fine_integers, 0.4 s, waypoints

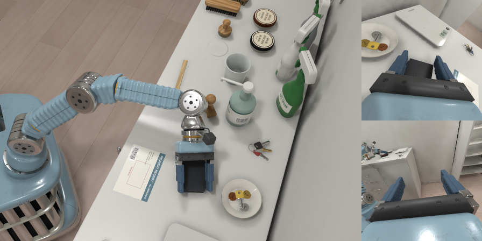R 345 -292 100, 66 74 -13, 74 -67 1, 94. L 509 616 36, 83 -31 -47, -28 -95 14, 68. Camera 756 422 945, -43 23 -87, 39 92 5
34464,-29205,10026,-18526,-8388,-16292,9400,50862,61587,3629,24755,-2509,14439,6787

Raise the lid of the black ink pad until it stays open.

34461,-29213,10026,-18514,-8384,-16304,9400,50919,61734,3833,24371,-1868,13891,6689
